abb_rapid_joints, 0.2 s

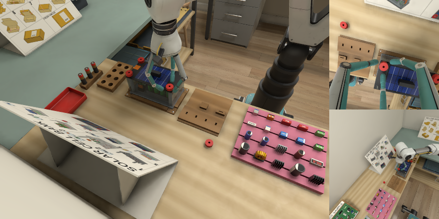R joints 91 77 -72 127 97 -101 157, 471 -368 934, 0 0 -100, -29 -96 0, 40, tips 0 -24 200, 22 12 199, -27 12 200. Torso joints 269. Base. Camera 872 -144 1409, -52 -32 -79, -45 89 -7
MoveAbsJ [91.3,76.5,-72.2,126.7,96.8,-101.4,157.5], vmax, fine, tool0;
g_MoveTo 39.7;
Set_thumb [0.0,-24.5,199.6];
Set_index [21.6,12.3,199.4];
Set_middle [-26.9,11.7,199.7];
Set_torso [268.8];
Set_base [0.0,0.0,0.0];

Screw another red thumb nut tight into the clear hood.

MoveAbsJ [93.0,72.1,-70.6,125.3,98.7,-104.1,148.7], vmax, fine, tool0;
g_MoveTo 37.5;
Set_thumb [0.0,-24.6,199.1];
Set_index [21.7,12.2,199.1];
Set_middle [-22.3,12.7,199.6];
Set_base [0.1,-0.2,0.0];
